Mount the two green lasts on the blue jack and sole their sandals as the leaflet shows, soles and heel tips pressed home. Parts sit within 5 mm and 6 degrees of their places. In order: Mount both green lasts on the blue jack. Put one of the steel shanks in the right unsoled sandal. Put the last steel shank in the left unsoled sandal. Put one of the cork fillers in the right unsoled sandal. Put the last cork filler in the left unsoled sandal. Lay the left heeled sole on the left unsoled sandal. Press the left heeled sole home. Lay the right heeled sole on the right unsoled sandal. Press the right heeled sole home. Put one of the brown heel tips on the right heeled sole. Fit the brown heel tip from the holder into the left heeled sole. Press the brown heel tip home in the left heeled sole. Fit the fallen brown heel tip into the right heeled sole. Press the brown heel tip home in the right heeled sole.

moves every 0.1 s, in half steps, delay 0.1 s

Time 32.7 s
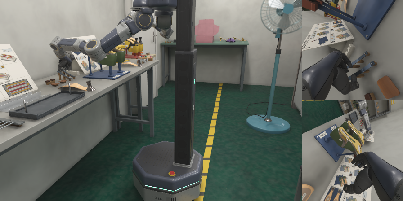C518 R442519726452586516468500405070t515504624i521589625m504589625r487590622l473590609e533518742 L351572625454588515468500405011t517472606i518435607m506457574r490460566l478461560e427531552

L497526504
L500522502
L502520500
L502518498
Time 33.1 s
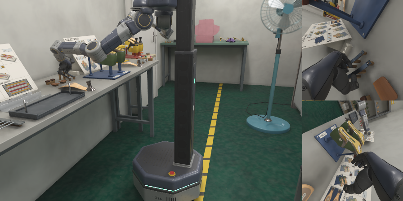C518 R442519726452586516468500405070t515504624i521589625m504589625r487590622l473590609e533518742 L351577626454588516467501405011t517472606i518435607m506457574r490460566l478461560e428533554

L503512496
hold
L500498498
hold
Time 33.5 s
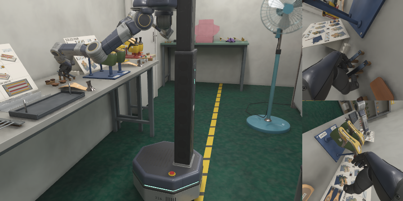C518 R442519726452586516468500405070t515504624i521589625m504589625r487590622l473590609e533518742 L351580626454587516467501405011t517472606i518435607m506457574r490460566l478461560e428534555

hold
Lt500496500i500504500
hold
Lt500496500i500505500
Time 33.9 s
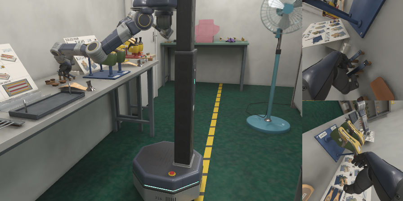C518 R442519726452586516468500405070t515504624i521589625m504589625r487590622l473590609e533518742 L351579626454587516467501405008t517470606i518436608m506457574r490460566l478461560e428534555

Li500505500
Lt500498500i500505500
Lt500498500i500505500
Lt500497500i500505500
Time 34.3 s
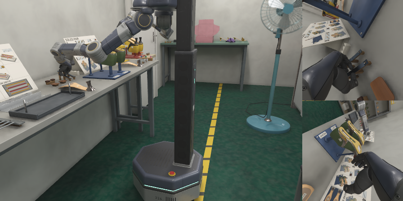C518 R442519726452586516468500405070t515504624i521589625m504589625r487590622l473590609e533518742 L350579626454587516467500405002t517467606i518442608m506457574r490460566l478461560e428534555

L502500498t500501499i500501499
Lt501498498i501503497m500500498r500499498l501500498
Lm500500497r500500497
Lt501496499m500500497r500500497l501500497
Lt500497499i500503499m500500497r500500497
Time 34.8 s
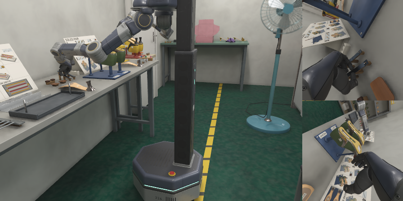C518 R442519726452586516468500405070t515504624i521589625m504589625r487590622l473590609e533518742 L351579626454587516467500405001t518466605i519443607m506457573r490460564l479461558e428534555

Lm500500497r500500497l500500498
Lm500500497l500500498
Lm500500497r500499498l500499498
L502498500
L502492500
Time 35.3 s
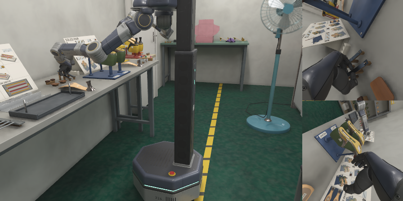C518 R442519726452586516468500405070t515504624i521589625m504589625r487590622l473590609e533518742 L351579626454587516467500405001t517466606i519443607m506456568r491460560l479461555e428534555

L500482498m500499499r499499499l500499499
L500470498t501496499i501504499m500499499e491482494
L502462498t501496498i501505498m500499498r499499498l500499498
L504446499
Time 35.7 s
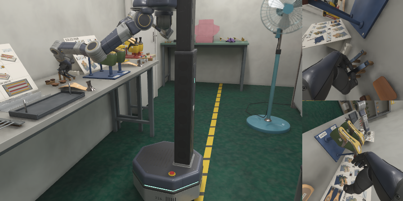C518 R442519726452586516468500405070t515504624i521589625m504589625r487590622l473590609e533518742 L350576626454587516467501405001t517466606i519444607m506456566r490459559l478459553e428532554

L506428501
L510412502t500494497m500500498r500499498l500500499
L515404505
L523402510e484458489
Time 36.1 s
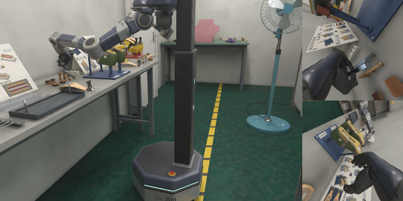C518 R442519726452586516468500405070t515504624i521589625m504589625r487590622l473590609e534518742 L351561626454587516467501405001t518466606i519444608m506455564r490458557l478459552e426527552

L530402516e483456491
L537408519e487460492
L546412525
L555420530
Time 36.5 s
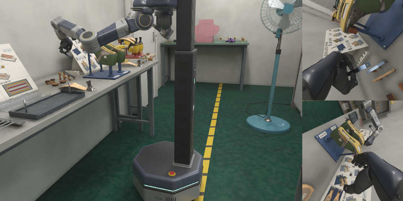C518 R442519726452586516468500405070t515504624i521589625m504589625r487590622l473590609e533518742 L357541630454587516468500405001t517466607i519444608m506455563r490457556l478459551e423519549

L565430534
L572442539
L578452542e493478505
L585464546e492480509
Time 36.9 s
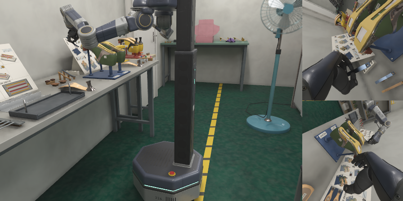C518 R442519726452586516468500405070t515504624i521589625m504589625r487590622l473590609e533518742 L371525637454587516468500405001t517466607i519444608m506455563r490457556l478459551e421513549

L587474546e491482515
L589484549
L591492549
L591500549
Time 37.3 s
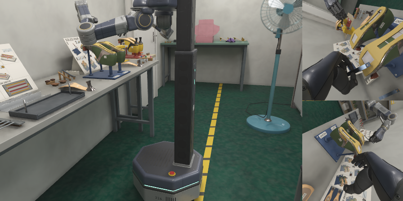C518 R442519726452586516468500405070t515504624i521589625m504589625r487590622l473590609e533518742 L389519648454587516468500405001t517466607i519444608m506455563r490457556l478459551e420509551

L589508549
L589516549e491492539
L589520549e491492539
L587526546
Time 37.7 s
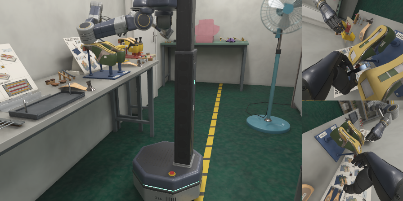C518 R442519726452586516468500405070t515504624i521589625m504589625r487590622l473590609e533518742 L409521659454587516468500405001t517466607i519444608m506455563r490457556l478459551e418508558

L582530543
L574534540
L567536534
L550536525
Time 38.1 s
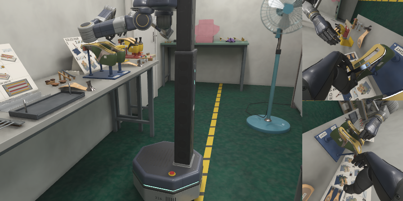C518 R442519726452586516468500405070t515504624i521589625m504589625r487590622l473590609e533518742 L426528669454587516468500405001t517466607i519444608m506455563r490457556l478459551e416509569

L534534514
L517520505
hold
hold
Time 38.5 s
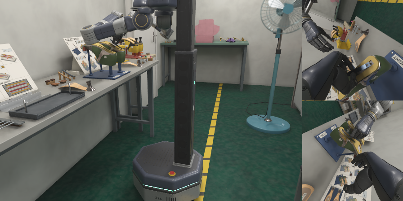C518 R442520726452586516468500405070t515504624i521589625m504589625r487590622l473590609e533518742 L434534674454587516468500405001t517466607i519444608m506455563r490457556l478459551e417512574

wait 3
L501500496
Lt502494497i501504499
hold
hold
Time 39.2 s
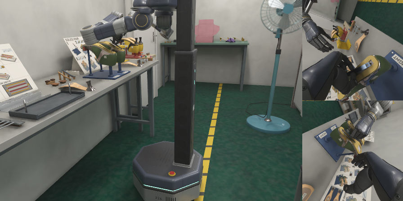C518 R442519726452586516468500405070t515504624i521589625m504589625r487590622l473590609e533518742 L434534674454587516467500405001t517466607i519444608m506455563r490457556l478459551e417512574

L498502498498494487500e500498500
L498504498496488475500
L496508497498490477500
L498512498499494484500
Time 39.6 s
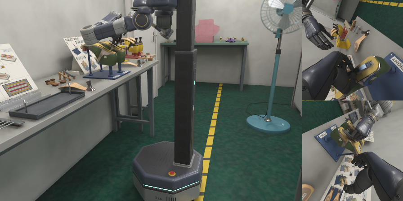C518 R442519726452586516468500405070t515504624i521589625m504589625r487590622l473590609e533517742 L434535674462592513472502404001t518466607i519444609m506455563r490457556l478459551e417512574

L500516498499496492500
L502516498
L502510498
hold
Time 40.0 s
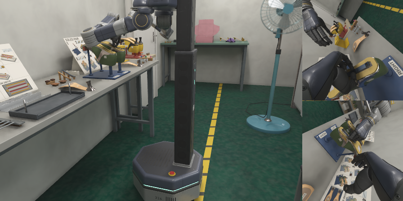C518 R442519726452586516468500405070t515504624i521589625m504589625r487590622l473590609e533517742 L434538674469594512475504403001t518466606i519444609m506455563r490457556l478459551e418515574

hold
hold
hold
L505498495500500502500
L505492495501500506500
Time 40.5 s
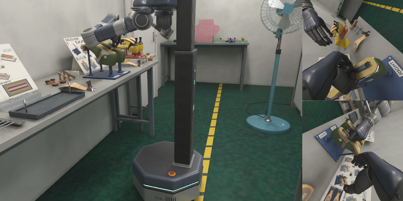C518 R442520726452586516468500405070t515504624i521589625m504589625r487590622l473590609e533518742 L434538674469594511475504403001t518466606i519444608m506455563r490457556l478459551e418515574

L503494496504500509500
L503498496504498509500
L501502496503498507500
L501506496503500507500
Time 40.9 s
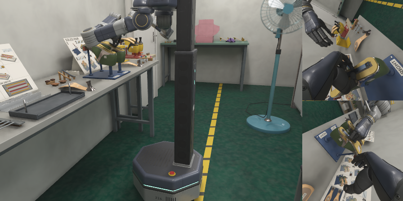C518 R442519726452586516468500405070t515504624i521589625m504589625r487590622l473590609e533518742 L434538674463592513476504403001t518465606i519444609m506455563r490457556l478459551e418515573

L500510498
L500510498
L503506496
L501506496
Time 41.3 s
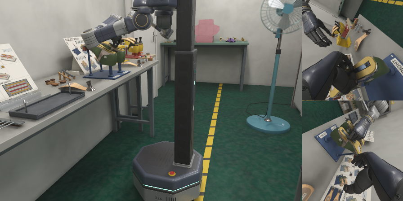C518 R442519726452586516468500405070t515504624i521589625m504589625r487590622l473590609e533517742 L434539674461591514476505403001t518466606i519444608m506455563r490457556l478459551e418516573

hold
hold
Lt501497499i500502499
L500506498t501500500i500501500
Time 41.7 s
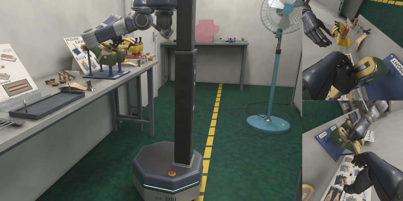C518 R442519726452586516468500405070t515504624i521589625m504589625r487590622l473590609e533517742 L434539674461591515476505403001t518466606i519444608m506455563r490457556l478459551e418517573

Lt500502500i500498500
L499502496t500503500i500497500
L489484492t500505500i500495500
L476460486t500508501i499490501m500501503r500501502l500500502e492470488
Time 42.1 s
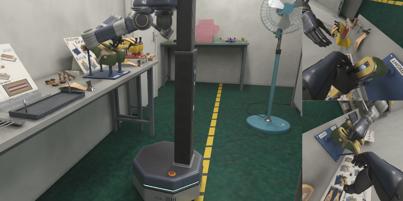C518 R442520726452586516468500405070t515504624i521589625m504589625r487590622l473590609e533518742 L433539673461591514476505403004t518468606i519442607m506455563r490457556l478459551e418517573

L458448476500500502500t500504500m500500506r500503503l500501504e492466478
L439448467500502502500t500501500i499496500m500500506r500502506l500501503
L428452461500502502500i499500500m500500506r500501504l501502503
L420458457500502502500m500501505l501500503
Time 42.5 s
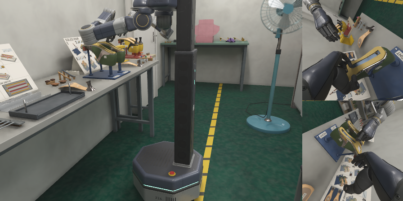C518 R442519726452586516468500405070t515504624i521589625m504589625r487590622l473590609e533518742 L422529668460591514475504403013t518473606i518434608m506456569r490460561l478460555e417511568

L416468456500502502500m500501504r500500502
L412476456499502504500r500500502l500500502
L411488453499502504500r500500502e506498467
L411498453r500500502l500500501e508504469
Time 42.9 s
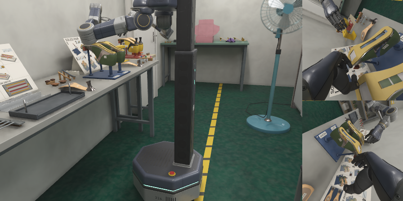C518 R442519726452586516468500405070t515504624i521589625m504589625r487590622l473590609e533518742 L403523659459590514473503404011t518472606i518434608m506457574r490460564l478460558e418510559

L413510454500502502500r500500502l501500501e509512475
L415522454499502504500e507514481
L416534456499502504500
L420544457499502504500l500501501
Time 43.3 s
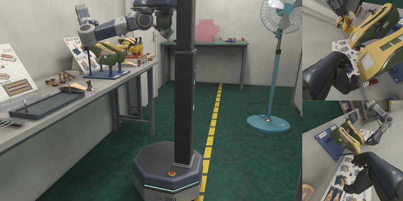C518 R442520726452586516468500405070t515504624i521589625m504589625r487590622l473590609e533518742 L384526650458589515472502404011t518472606i518434608m506457574r490460566l479460559e419512553

L426552460499502504500
L431562463499502504500
L439570467
L446576472499502504500e507526505
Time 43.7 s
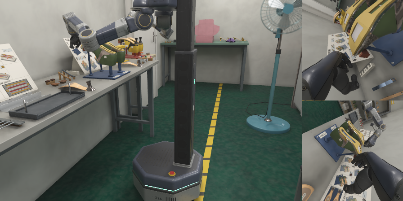C518 R442519726452586516468500405070t515504624i521589625m504589625r487590622l473590609e533518742 L368539642456589515470501405011t518472606i518434608m506457574r490460566l478461560e422518552

L454582475e509528508
L463586479500502502500e510530510
L471584483500502502500
L478580488499502504500
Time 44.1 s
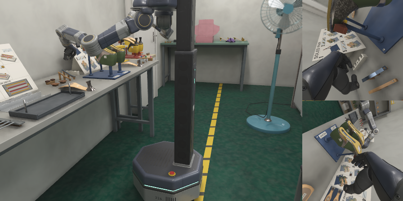C518 R442519726452586516468500405070t515504624i521589625m504589625r487590622l473590609e533518742 L357557637455588516469501405011t518472606i518434608m506457574r490460566l478461560e424524553

L489570492
L497556495
L500530498
L500508498
